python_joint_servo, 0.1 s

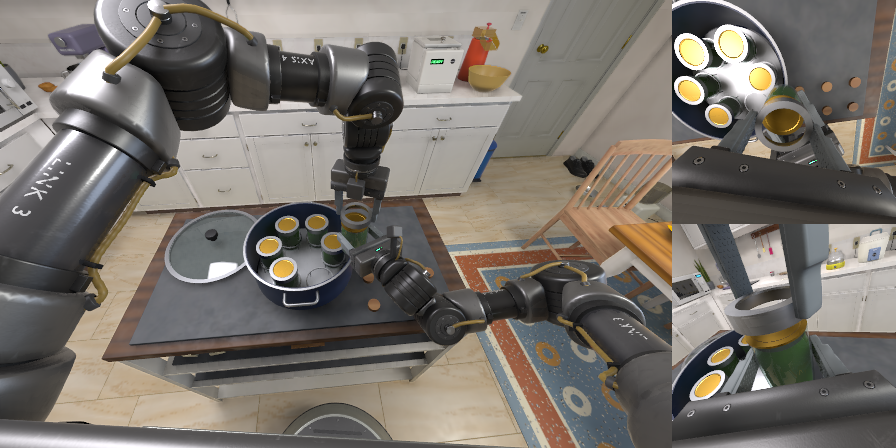R joints 57 27 -108 122 59 -53 -149, 536 -26 215, 85 49 -21, 50 -87 0, 69. L joints 113 -8 -110 76 -73 28 159, 536 -27 287, 0 0 -100, -26 -97 0, 72. Torso joints 810. Camera 130 3 685, 68 3 -73, 4 -100 0
right.servo_j([0.993, 0.480, -1.885, 2.136, 1.036, -0.919, -2.602])
right.gripper.move(0.069)
left.servo_j([1.974, -0.132, -1.926, 1.326, -1.272, 0.481, 2.769])
left.gripper.move(0.072)
torso.move(0.810)

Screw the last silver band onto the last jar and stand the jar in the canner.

right.servo_j([0.989, 0.479, -1.883, 2.140, 1.046, -0.916, -2.616])
right.gripper.move(0.059)
left.servo_j([1.938, -0.128, -1.932, 1.337, -1.257, 0.441, 2.780])
left.gripper.move(0.063)
